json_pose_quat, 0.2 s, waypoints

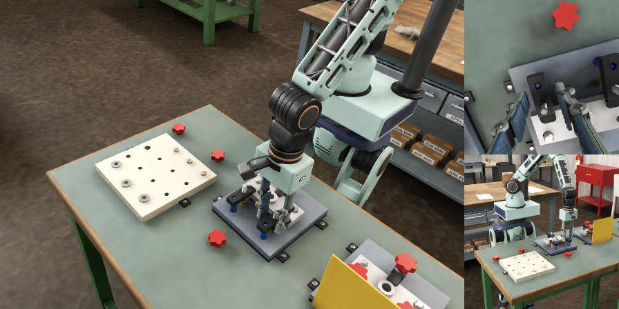R 463 143 936, 0 0 -100, -1 -100 0, 40. Base. Camera 907 434 1543, -55 -53 -65, -73 68 7
{"arm": {"position": [0.463, 0.143, 0.936], "rotation": [0.001, -1.000, 0.007, 0.001], "gripper": 0.040}, "base": [0.000, 0.000, 0.000]}

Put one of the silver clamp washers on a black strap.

{"arm": {"position": [0.463, 0.142, 0.937], "rotation": [0.001, -1.000, 0.007, 0.000]}}
